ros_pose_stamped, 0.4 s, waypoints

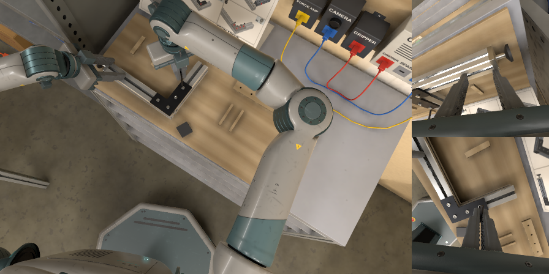R 623 -61 989, -2 -1 -100, 54 -84 0, 4. L 641 147 914, 40 -40 -83, 70 71 0, 50. Base. Camera 240 -182 1867, 24 2 -97, 15 -99 1
right_pose: {position: {x: 0.6231, y: -0.0608, z: 0.9890}, orientation: {x: 0.960, y: 0.280, z: -0.010, w: 0.005}}
right_gripper: {position: 0.0042}
left_pose: {position: {x: 0.6406, y: 0.1468, z: 0.9136}, orientation: {x: 0.364, y: 0.884, z: -0.112, w: 0.272}}
left_gripper: {position: 0.0503}
base: {forward: 0.0000, left: 0.0000, turn_left: 0.000}

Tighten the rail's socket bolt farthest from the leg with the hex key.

right_pose: {position: {x: 0.6219, y: -0.0620, z: 0.9864}, orientation: {x: 0.954, y: 0.299, z: -0.010, w: 0.005}}
right_gripper: {position: 0.0000}
left_pose: {position: {x: 0.6405, y: 0.1461, z: 0.9096}, orientation: {x: 0.364, y: 0.884, z: -0.111, w: 0.270}}
left_gripper: {position: 0.0505}
base: {forward: 0.0001, left: -0.0001, turn_left: 0.000}
